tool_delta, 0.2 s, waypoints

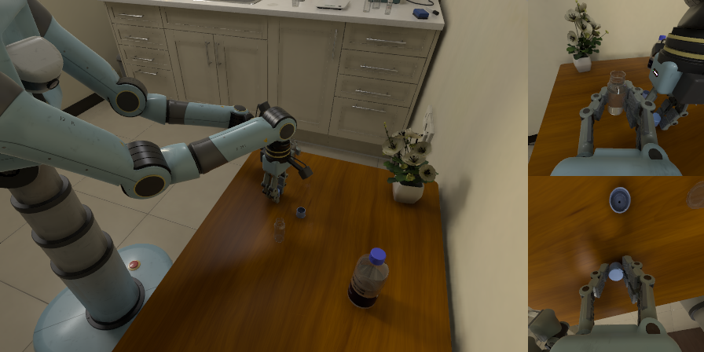R 31 598 617, -1 100 0, -65 0 -76, 23. L 84 514 695, 75 14 -65, -66 0 -75, 22. Camera 617, 0 65 76, 100 1 0

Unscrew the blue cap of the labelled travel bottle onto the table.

R500501512500500501477 L500500500500500500478
